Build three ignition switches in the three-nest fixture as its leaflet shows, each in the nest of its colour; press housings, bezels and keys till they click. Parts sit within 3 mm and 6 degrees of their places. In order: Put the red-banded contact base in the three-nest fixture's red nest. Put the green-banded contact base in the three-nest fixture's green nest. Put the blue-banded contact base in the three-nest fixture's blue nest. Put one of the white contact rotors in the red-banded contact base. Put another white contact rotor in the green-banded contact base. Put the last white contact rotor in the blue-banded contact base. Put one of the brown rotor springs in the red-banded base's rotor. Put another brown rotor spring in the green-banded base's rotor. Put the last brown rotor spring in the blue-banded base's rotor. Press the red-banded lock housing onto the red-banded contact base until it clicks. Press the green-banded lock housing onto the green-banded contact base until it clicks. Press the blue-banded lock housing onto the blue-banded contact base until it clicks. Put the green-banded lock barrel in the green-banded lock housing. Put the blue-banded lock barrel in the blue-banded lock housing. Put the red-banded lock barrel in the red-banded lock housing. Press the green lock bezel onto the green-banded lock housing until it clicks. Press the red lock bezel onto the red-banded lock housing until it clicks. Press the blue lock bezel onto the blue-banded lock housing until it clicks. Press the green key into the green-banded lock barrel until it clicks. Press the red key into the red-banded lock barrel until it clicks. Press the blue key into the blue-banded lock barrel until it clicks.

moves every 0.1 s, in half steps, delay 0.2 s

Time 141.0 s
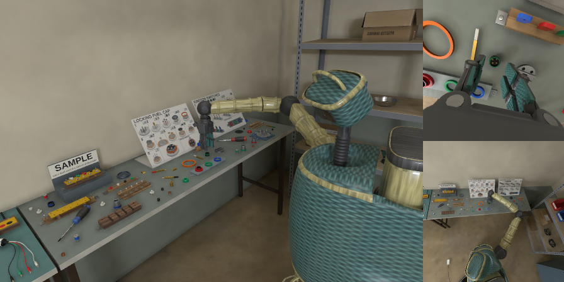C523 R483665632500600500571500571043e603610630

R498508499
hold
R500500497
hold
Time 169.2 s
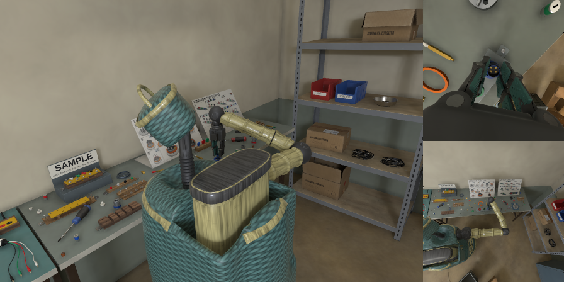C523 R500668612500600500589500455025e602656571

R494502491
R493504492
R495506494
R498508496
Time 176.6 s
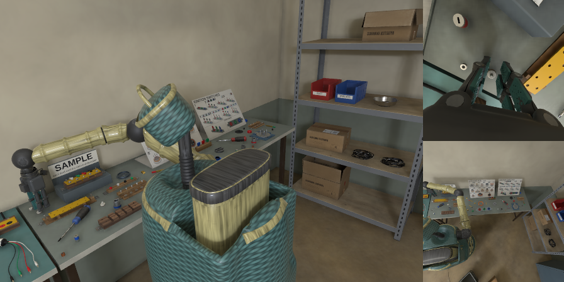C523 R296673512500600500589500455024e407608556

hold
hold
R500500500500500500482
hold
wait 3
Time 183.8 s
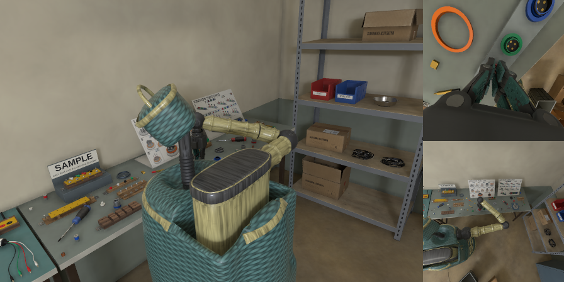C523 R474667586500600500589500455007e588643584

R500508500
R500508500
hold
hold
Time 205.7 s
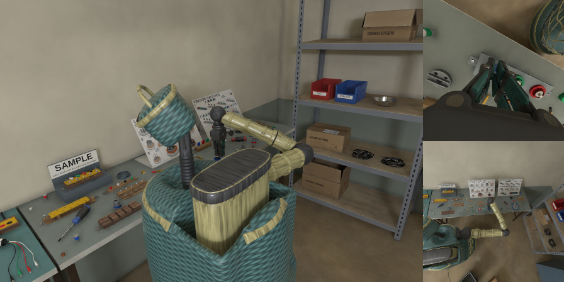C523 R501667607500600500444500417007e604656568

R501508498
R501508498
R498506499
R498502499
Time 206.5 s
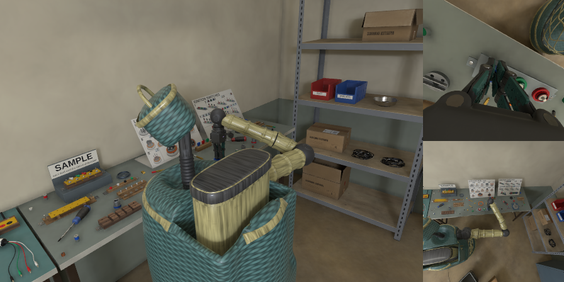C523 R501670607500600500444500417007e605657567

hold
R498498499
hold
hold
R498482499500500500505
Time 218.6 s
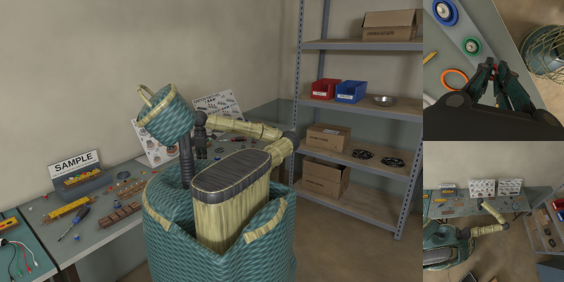C523 R478664582500600500492500400013e591644582

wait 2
R498500499
R496502499
R493504500
R493506500
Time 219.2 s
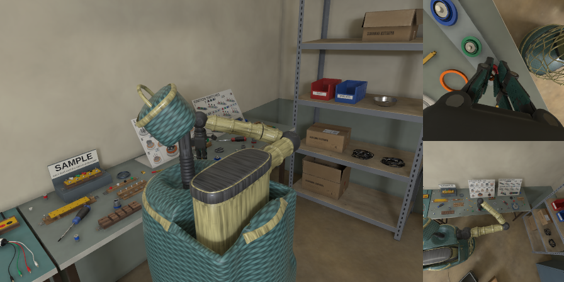C523 R477665582500600500492500400013e591644582

R496506499
R498508499
R498508499
R498508499
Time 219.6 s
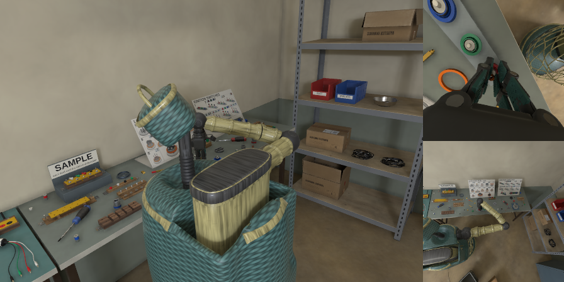C523 R476667582500600500492500400013e591644582

R498510499
R500510500
R500508500
R498504499
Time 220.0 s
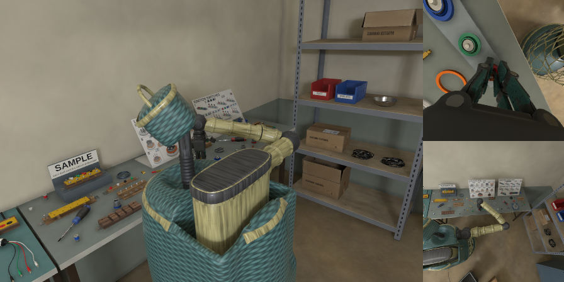C523 R476669582500600500492500400013e591645582

hold
hold
hold
R500500500500500500513
hold
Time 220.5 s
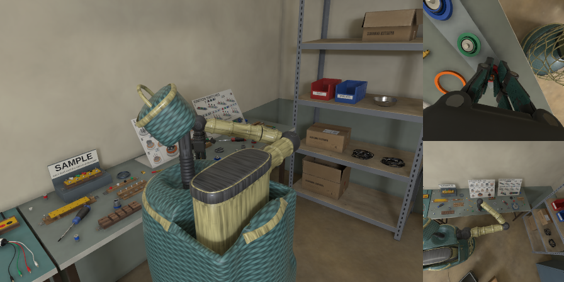C523 R476670582500600500492500400013e591645582

hold
hold
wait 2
R500490497
R500478500
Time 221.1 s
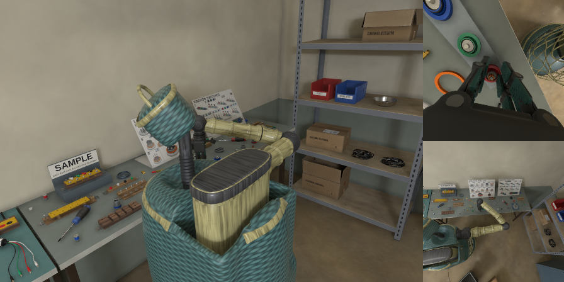C523 R476670582500600500492500400026e591645582

R500466500
R498460499
R498466499
R498474499
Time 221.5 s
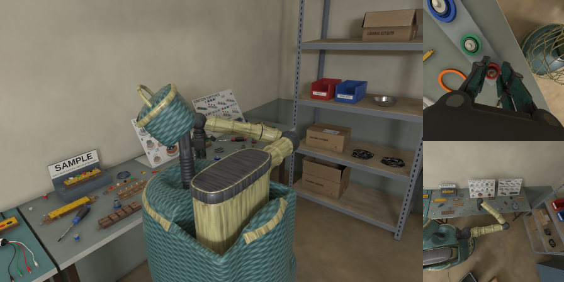C523 R476664582500600500492500400026e590643583

hold
R500496500
hold
hold
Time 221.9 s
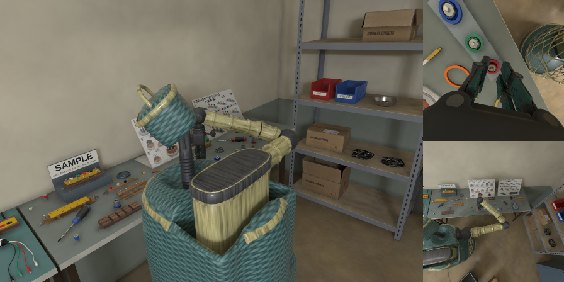C523 R476660582500600500492500400026e589642584

B500500499
B500500491
B500500477
R502498497 B500500461
B500500448
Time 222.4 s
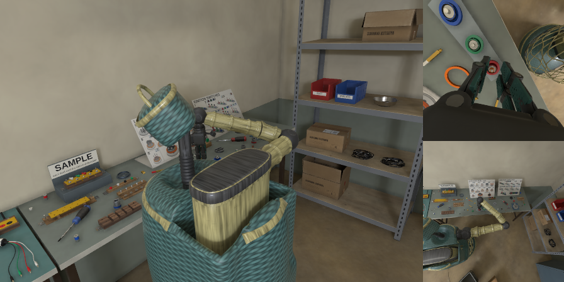C523 R479660583500600500490500400026e594642580

R503500500 B500500439
B500500434
R501498498 B500500433
R500498497 B500500437
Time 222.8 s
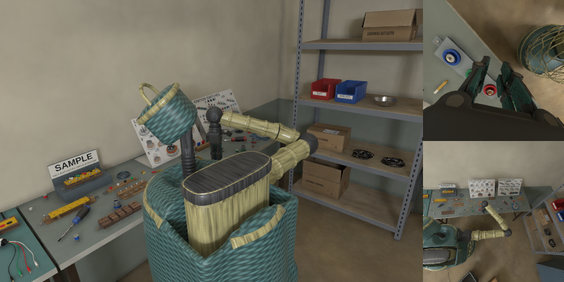C523 R505660581500600500474500403026e619642558

B500500446
R497500500 B500500459
B500500474
R494500501
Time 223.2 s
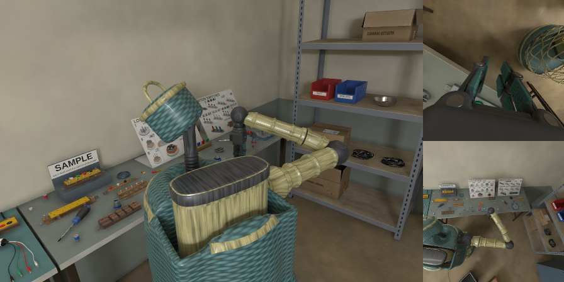C523 R532660575500600500457500410026e639643533

hold
hold
hold
hold
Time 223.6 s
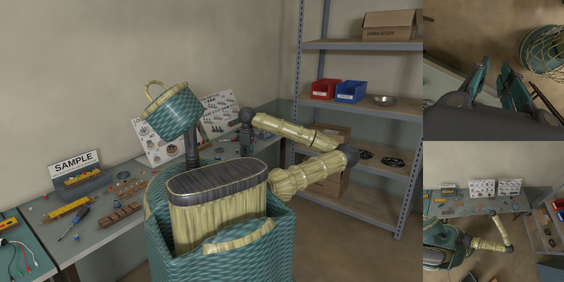C523 R536660573500600500454500411026e641642531

hold
R491486496
R478474489
R451472479
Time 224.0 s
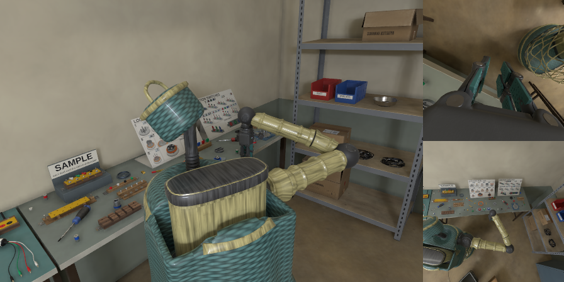C523 R536660573500600500454500411026e640642531

R428478469
R413484463
R408490457
R406494456
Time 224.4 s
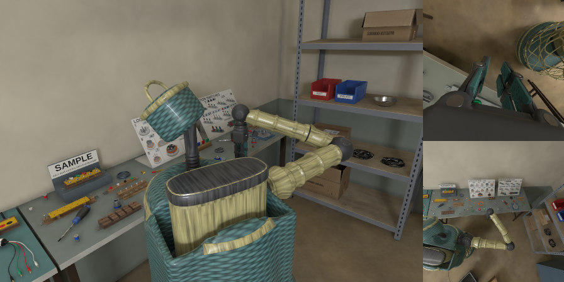C523 R524654568501600500454501411026e632632543

R403498456
R402500458e425442569
R400500456e416444570
R400500456e410442565
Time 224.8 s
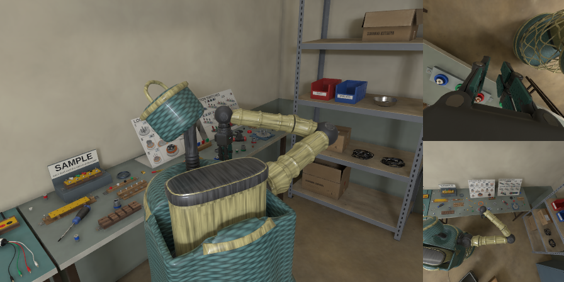C523 R506653560501600501454501411026e622622554

R400500456e403442560
R403500456e400444555
R403502456e393446551
R402504458e390450545
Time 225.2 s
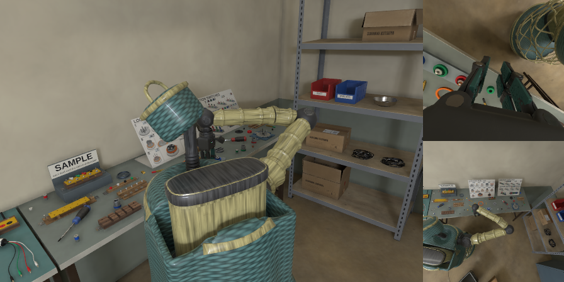C523 R484653550501600501455501411026e601608569

R402506458e386454540
R405510457e385460535
R406516458e383466531
R417526464e398478524
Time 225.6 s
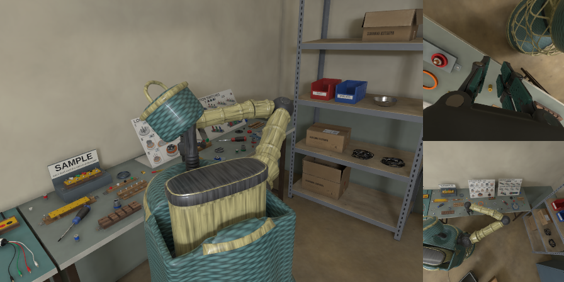C523 R463654541501600501455501411026e576596579

R434530471e417490518
R457532481
R477530491
R491524496499500502500
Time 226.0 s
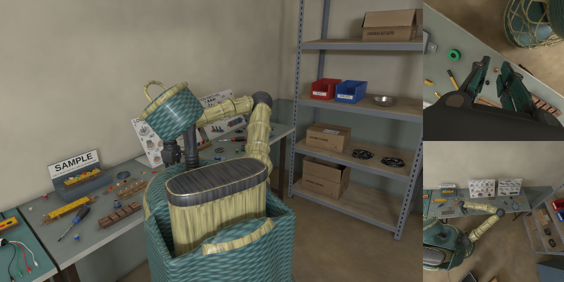C523 R444660532501600501455501411026e549591585

R497514498
R498508499
hold
hold
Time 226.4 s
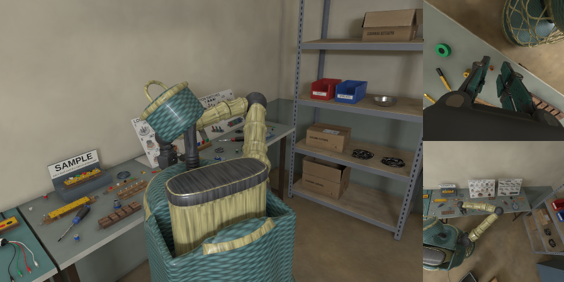C523 R442664531500600500455500411026e547592586

R502500501
hold
R499508502
R499520502
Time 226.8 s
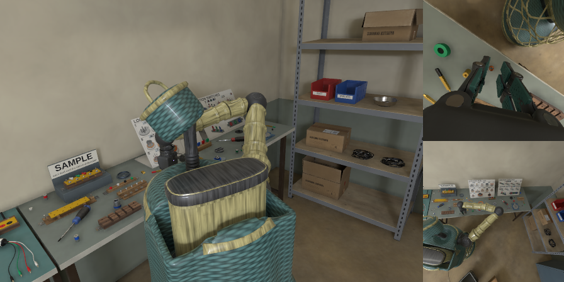C523 R442665532500600500455500411026e548592586

R499532502
R500536500
R500534500
R500528500e496518509
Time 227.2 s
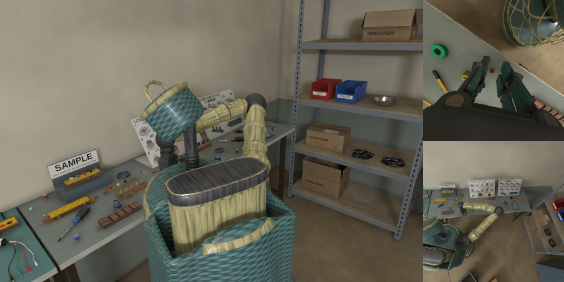C523 R442669532500600500455500411026e547594587

R500520500
R500512500
R498506499
hold
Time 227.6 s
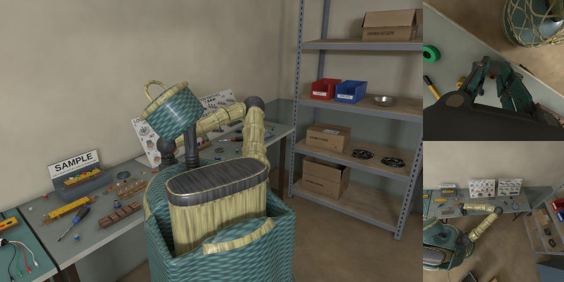C523 R442676532500600500455500411026e545597588

hold
hold
R500498500500500500484
hold
hold
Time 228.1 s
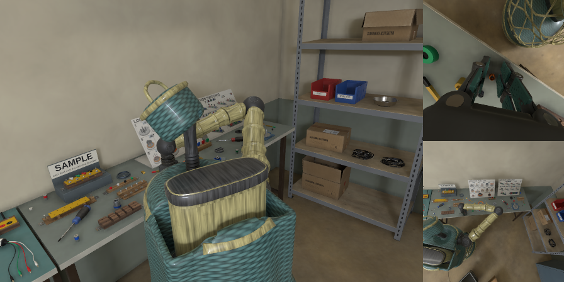C523 R442676532500600500455500411026e545597588

hold
hold
R501500498500500500497
R501500498500500500505
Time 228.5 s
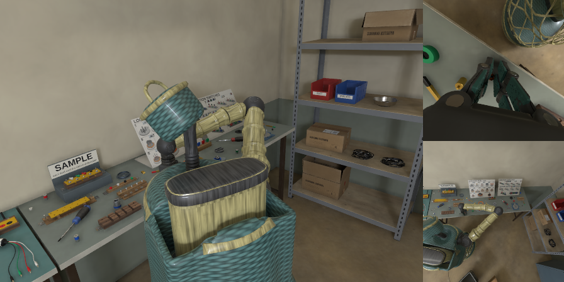C523 R442676532500600500455500411013e545597588

R498500499
hold
hold
hold
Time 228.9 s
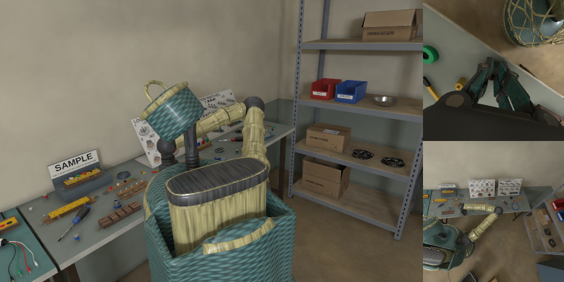C523 R442676532500600500455500411013e545597588

R500482500
R503460502
R508436509
R515420521e543478482
R526416539e561490481
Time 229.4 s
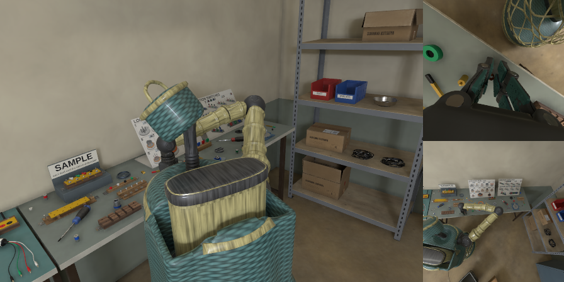C523 R442670532500600500455500411013e549593586

R541424555e578498478
R553440569e588512478
R561458579e590524479
R563474586e587532480
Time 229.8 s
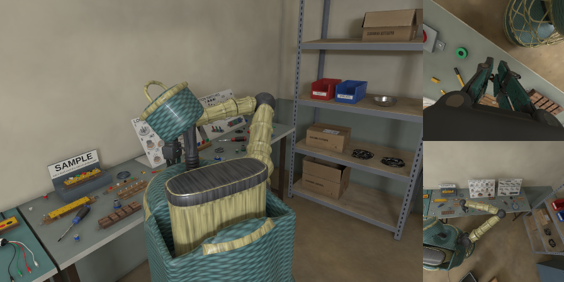C523 R448654540499600500455500411013e560592583

R568486587e584536477
R569494588e579540476
R569500588e575542476
R568506590e568540475
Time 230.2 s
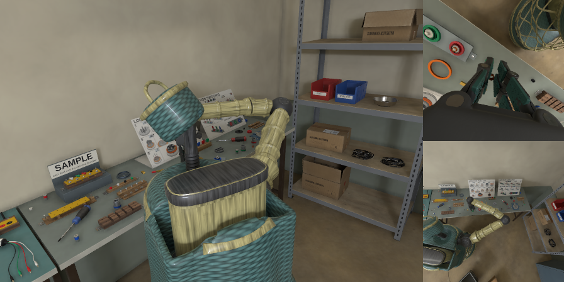C523 R462647558499600499455499411013e580599578

R566512586e562540476
R566522586e554540478
R563534583e550544480
R552546568
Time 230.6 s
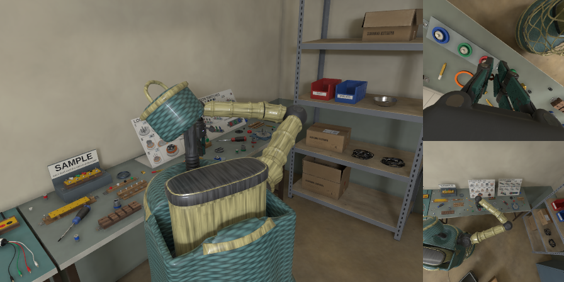C523 R479649580500600499455499411013e598611571

R539554551
R523552529
R511540513
R502528504
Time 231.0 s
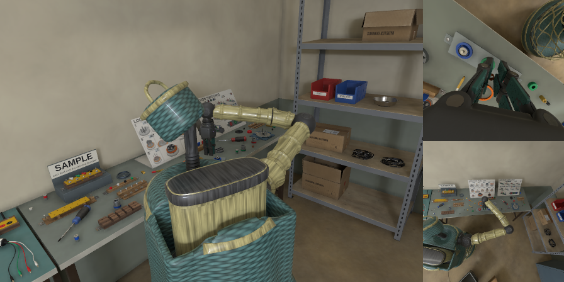C523 R489658593500600499455499411013e604617569

R500520500
hold
hold
hold
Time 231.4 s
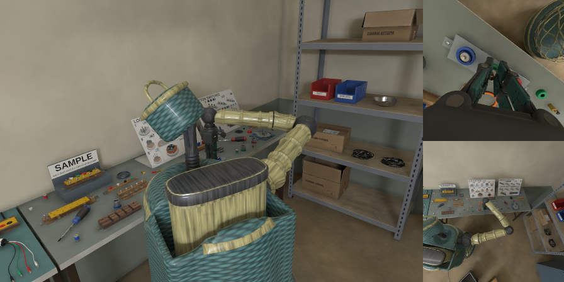C523 R490665594500600500454500411013e606620568

R496500499
hold
R496502499
R496502499
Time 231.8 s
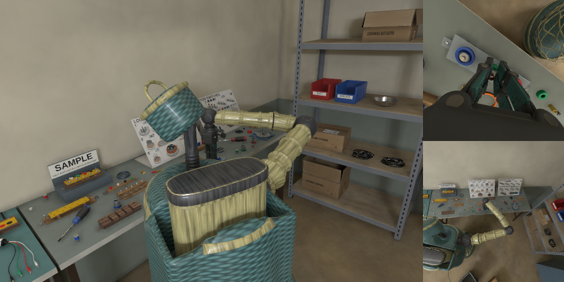C523 R490665594500600500454500411013e606620568

R493504500
R493506500
R496508499
R501508498
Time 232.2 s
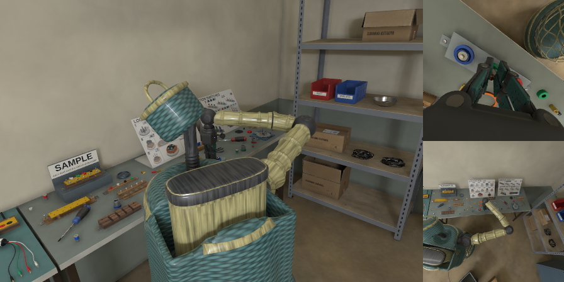C523 R489666594500600500454500411013e605620569

R501510498
R500510500
R500510500
R501508498
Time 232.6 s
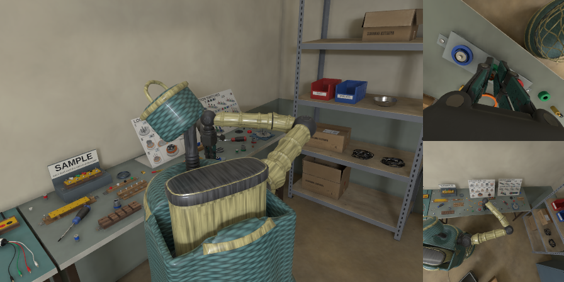C523 R489668594500600500454500411013e605620569

hold
R498502499
hold
hold
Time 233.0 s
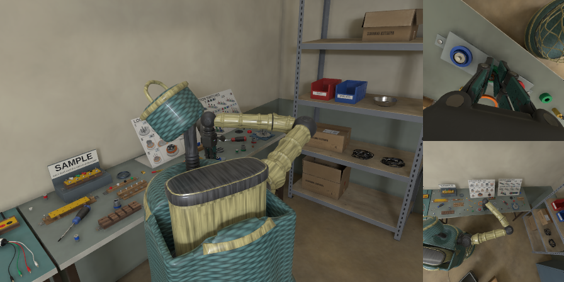C523 R489669594500600500454500411013e605621569

R500500500500500500513
hold
hold
R498498499
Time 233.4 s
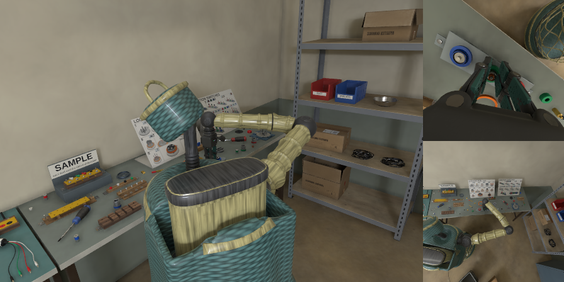C523 R489670594500600500454500411026e605621569

hold
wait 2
R502484501
R508468506
R529462524
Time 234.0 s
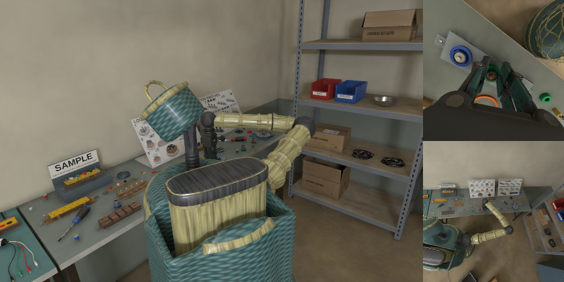C523 R489668595500600500454500411026e605620569

R552468544
R570478557e537522473
R577488564
R580494566
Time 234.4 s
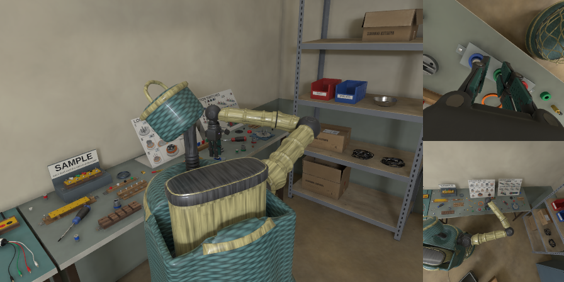C523 R500661603500600499454499411026e611622564

R581496565
R584498564503500500500
R581500565
R581500565
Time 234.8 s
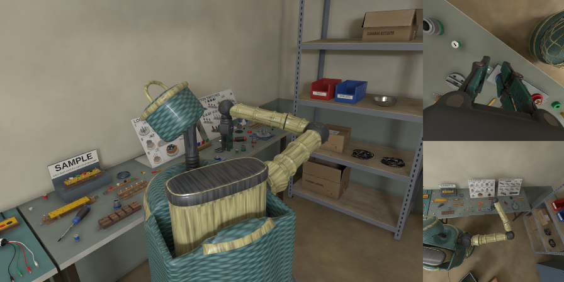C523 R515660616500600499455499411026e617625560

R580498566
R580498566
R581500565
R581504565e505512496
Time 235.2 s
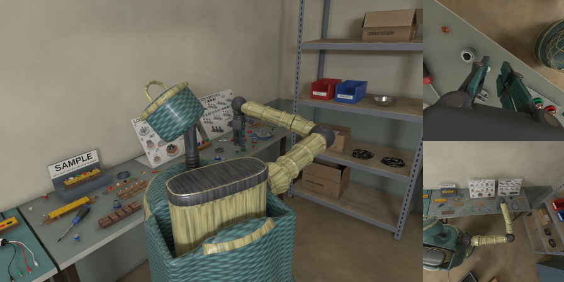C523 R536661633499600499455499411026e623629554

R579508565e504512498
R569512558e503510500
R559514548e500506500
R539518531
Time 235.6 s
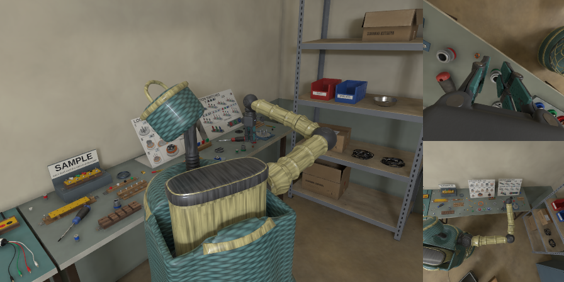C523 R553662646499600499454499411026e624631553

R520518520
R507516510
R500514503
hold
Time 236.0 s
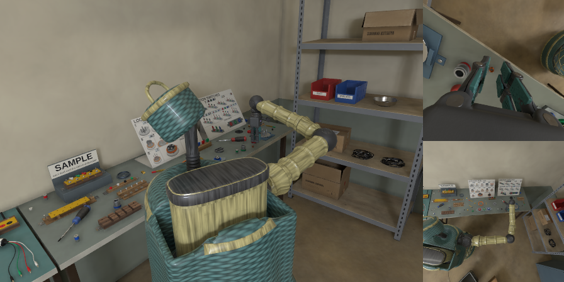C523 R560666652499600499454499411026e624632553

R497500498
hold
R496498499
R496500499
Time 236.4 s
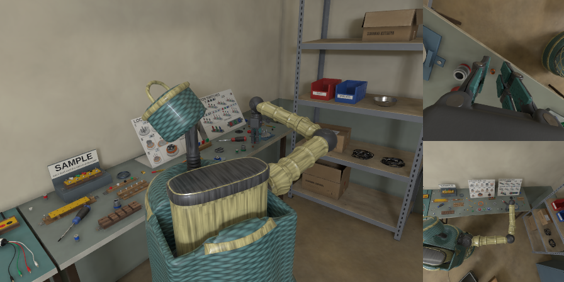C523 R560668652500600500454500411026e624632553

R496512499
R494524498
R496530499
R501532498
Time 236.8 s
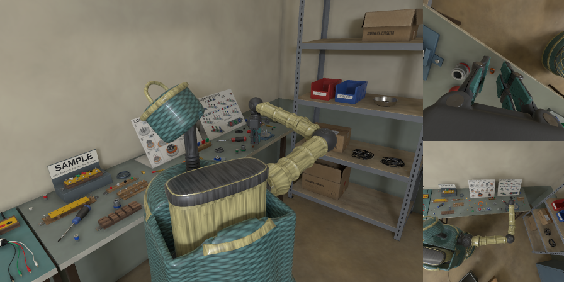C523 R559670652500600500454500411026e624632553

R501524498
R498514499
R498506499
hold
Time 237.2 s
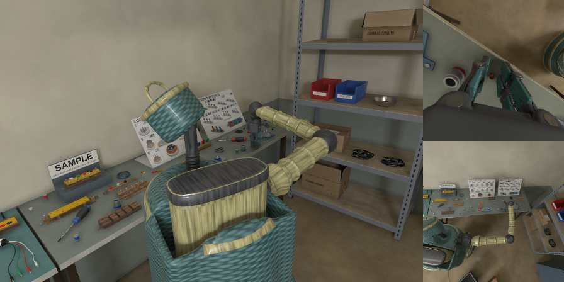C523 R559676652500600500454500411026e625634553

hold
hold
hold
hold
R498498499
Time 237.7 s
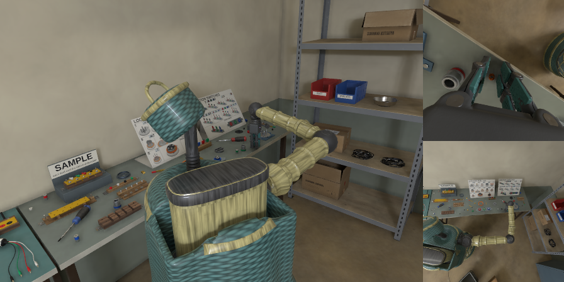C523 R559676652500600500454500411026e625634553

hold
hold
R500500497500500500484
hold
R498498499
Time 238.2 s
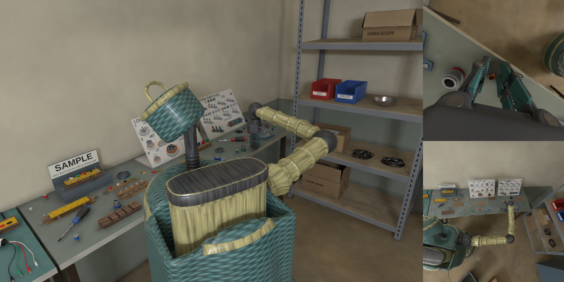C523 R559676652500600500454500411026e625634553

hold
hold
R498498499501500498497
R498498499501500498497
